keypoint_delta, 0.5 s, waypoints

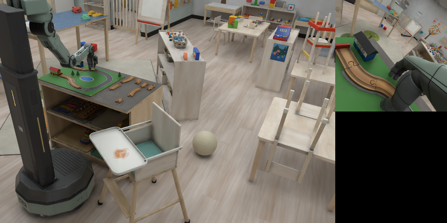R -633 1059 2504, 0 100 0, 7 0 100, 70, tips 19 11 149, 31 100 150, 8 100 150, -13 49 80. Base. Camera 1095, 3 51 86, 100 -7 0

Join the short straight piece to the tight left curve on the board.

R576474375459500508538501494t501499500i500500500m500500500r500500500 B500500500
